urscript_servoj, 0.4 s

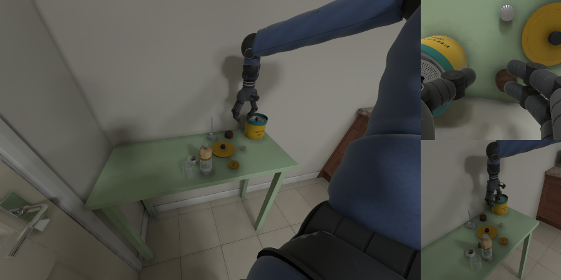R joints -24 129 18 105 -68 30 45, 671 -574 1029, 1 -1 -100, 17 99 -1, 37, tips 0 -30 176, 15 29 178, -15 29 178. Torso joints 570. Base. Camera 131 -51 1402, 71 -40 -59, -49 -87 0
servoj([-0.4146, 2.2522, 0.3063, 1.8333, -1.1939, 0.5172, 0.7862])
rq_move(193)
set_thumb([0.000, -0.030, 0.176])
set_index([0.015, 0.029, 0.178])
set_middle([-0.015, 0.029, 0.178])
set_torso([0.570])
set_base([0.000, 0.000, 0.0000])

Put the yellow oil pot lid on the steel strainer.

servoj([-0.4995, 2.2743, 0.4173, 1.9763, -1.1297, 0.4630, 1.0052])
set_thumb([0.000, -0.031, 0.176])
set_base([0.000, 0.000, 0.0003])
